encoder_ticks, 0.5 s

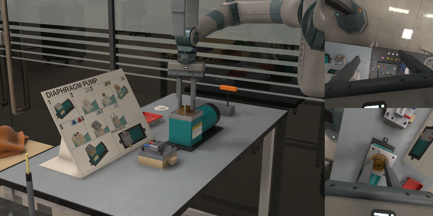R joints 84 50 -98 120 -100 80 -17, 508 -241 149, 0 0 -100, 100 -3 0, 36. L joints 8 122 14 115 129 -94 29, 377 461 533, 0 0 -100, 0 100 0, 128. Torso joints 793. Base. Camera 205 1347 640, 23 -93 -30, -97 -24 0
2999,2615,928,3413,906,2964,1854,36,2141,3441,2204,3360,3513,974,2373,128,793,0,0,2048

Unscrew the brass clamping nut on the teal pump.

3022,2611,899,3409,913,2947,1262,26,2140,3441,2204,3360,3513,975,2373,128,793,0,0,2048
